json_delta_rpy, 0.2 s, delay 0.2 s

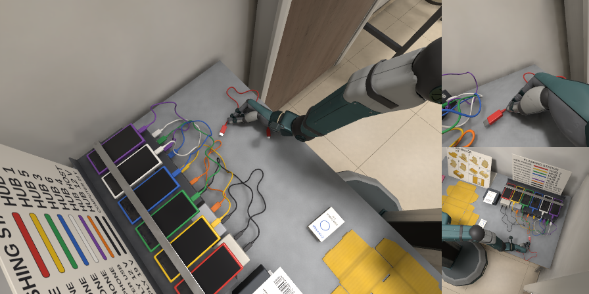R 667 292 11, 40 79 -46, 89 -46 0, 0, tips 16 43 125, 17 51 126, 6 45 63. Base. Camera 418 501 719, 27 -16 -95, -64 -77 -5

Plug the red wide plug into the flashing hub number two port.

{"arm": {"position": {"x": 0.1, "y": -0.2, "z": 5.6}}}
